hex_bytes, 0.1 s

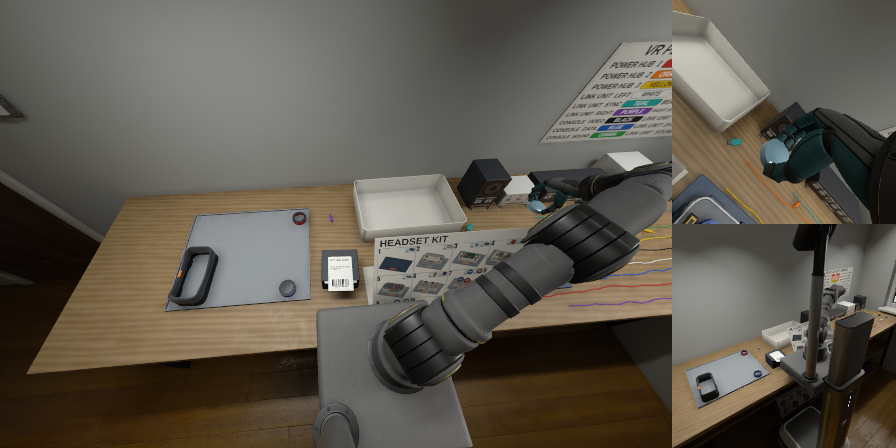R 566 499 417, 0 100 1, -16 -1 99, 33, tips 12 15 105, 18 61 105, 3 61 105. Base. Head -5 55. Camera 1543, 0 82 57, 100 0 0

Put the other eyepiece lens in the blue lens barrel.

77270789E7FC7FB828C56800800800800800800800800800800800800800800
